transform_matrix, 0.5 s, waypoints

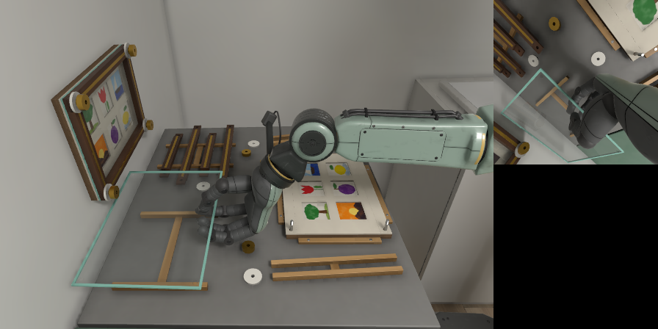R 730 -45 853, 96 17 -23, -21 -11 -97, 0, tips 23 44 132, 33 58 143, 5 59 141, -15 61 142. Base. Camera 590 423 1306, 9 -81 -58, -100 -7 -4
matrix: 0.196 -0.214 0.957 0.730 -0.978 -0.114 0.174 -0.045 0.072 -0.970 -0.232 0.853; gripper: 0.000; thumb: 0.023 0.044 0.132; index: 0.033 0.058 0.143; middle: 0.005 0.059 0.141; ring: -0.015 0.061 0.142
base: 0.000 0.000 0.000

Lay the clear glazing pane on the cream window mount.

matrix: 0.196 -0.210 0.958 0.738 -0.978 -0.113 0.175 -0.045 0.071 -0.971 -0.228 0.854; thumb: 0.022 0.048 0.129; index: 0.027 0.047 0.136; middle: 0.007 0.047 0.133; ring: -0.016 0.061 0.141
base: -0.006 0.000 -0.001
